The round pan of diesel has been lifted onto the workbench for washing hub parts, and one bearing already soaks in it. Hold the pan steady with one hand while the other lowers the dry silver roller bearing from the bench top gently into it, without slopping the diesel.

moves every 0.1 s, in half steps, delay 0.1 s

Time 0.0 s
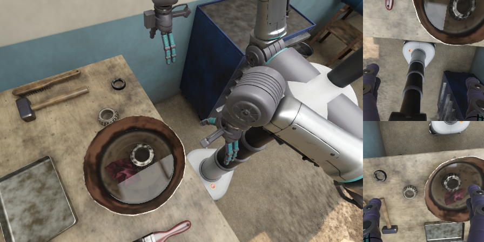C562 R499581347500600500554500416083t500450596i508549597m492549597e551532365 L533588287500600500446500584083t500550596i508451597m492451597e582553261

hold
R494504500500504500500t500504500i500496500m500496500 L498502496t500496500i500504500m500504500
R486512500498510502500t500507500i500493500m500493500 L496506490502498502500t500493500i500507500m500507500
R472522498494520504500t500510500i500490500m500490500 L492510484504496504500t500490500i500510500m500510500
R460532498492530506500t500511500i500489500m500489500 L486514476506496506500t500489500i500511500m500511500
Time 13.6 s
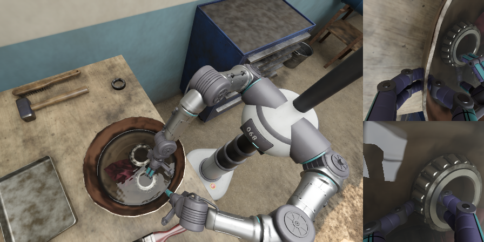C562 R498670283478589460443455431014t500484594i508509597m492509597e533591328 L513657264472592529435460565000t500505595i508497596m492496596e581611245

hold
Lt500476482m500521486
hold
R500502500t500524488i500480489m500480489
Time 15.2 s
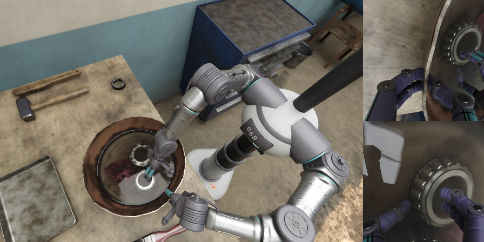C562 R498666283477588459444453432028t500480596i508520597m492520597e534589329 L513656264471591529436460565000t500506596i508496596m492495596e581611245

R502438506t500492500i500507500m500507500
R504426510t500489500i500510500m500510500 L502496500t500500499i500500499m500500499
R506418514t500488500i500512500m500512500 L504490498t500501499i500499499m500499499
R510416524t500490500i500510500m500510500 L508478494t500505500i500495500m500495500
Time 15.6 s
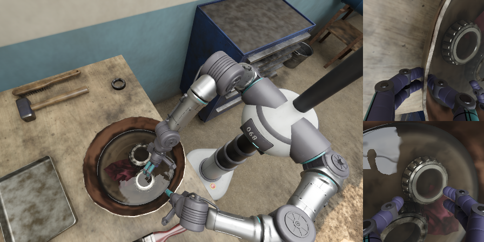C562 R498654285477588459444454432043t500472596i508526597m492526597e539582331 L514656264471591529436460565002t500508596i508494596m492494596e581611244

R512418534i500507500m500507500 L514468490t500509500i500491500m500491500
R516428542 L520456488t500504500i500496500m500496500
R518440546 L528446488t500505500i500495500m500495500
R516456546 L536442490t500506501i500493501m500494501
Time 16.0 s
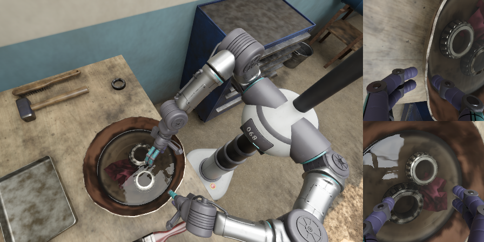C562 R501636294477588459444453432059t500464596i508535597m492535597e548568340 L518647261471591529435460565015t500514596i508488596m492488596e585606241

R516470544 L542444492t500509501i500490501m500490501
R512482536 L540454496t500511500i500488500m500488500
R508490524 L536464498t500512500i500487500m500488500
R504494514 L528474500i500489500m500490500
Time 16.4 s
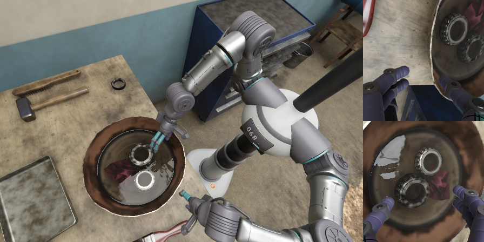C562 R504631301477588459444453432060t500464596i508535597m492535597e552564347 L526637260471591528436460565037t500525596i508477597m492477597e593600236

L518484500t500506500m500493500
L510492500
L504496500
R502500500
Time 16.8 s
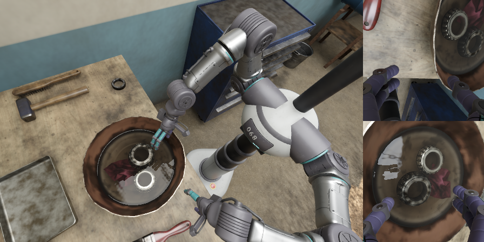C562 R504631302477588459444454432060t500464596i508535597m492535597e552564347 L529634260471591529436460565049t500531596i508470597m492470597e595598235

hold
hold
hold
hold
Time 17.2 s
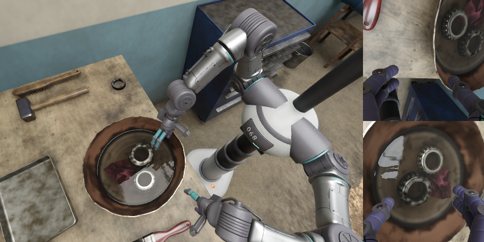C562 R504631302477588459444454432060t500464596i508535597m492535597e552564347 L529634260471591529436460565050t500531596i508470597m492470597e595598235

hold
hold
hold
hold
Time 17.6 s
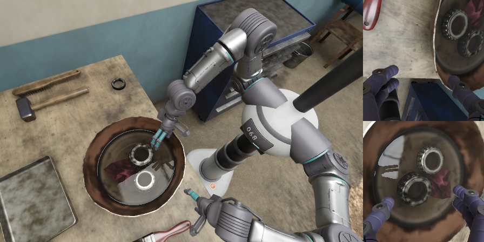C562 R504631302477588459444454432060t500464596i508535597m492535597e552564347 L529635260471591529436460565050t500531596i508470597m492470597e595598235

hold
hold
hold
hold
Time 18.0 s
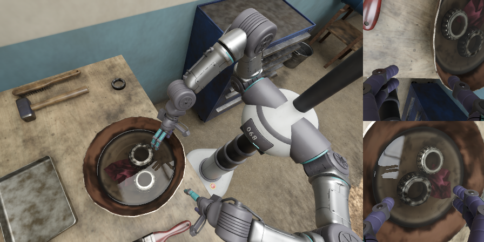C562 R504631302477588459444454432060t500464596i508535597m492535597e552564347 L529635260471591529436460565050t500531596i508470597m492470597e595598235

hold
hold
hold
hold
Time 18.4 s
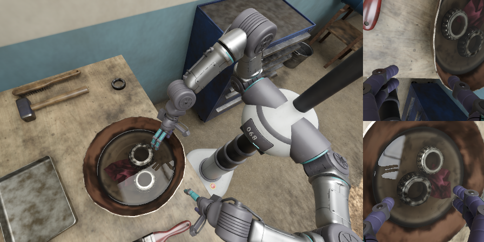C562 R504631302477588459444454432060t500464596i508535597m492535597e552564347 L529635260471591529436460565050t500531596i508470597m492470597e595598235

done
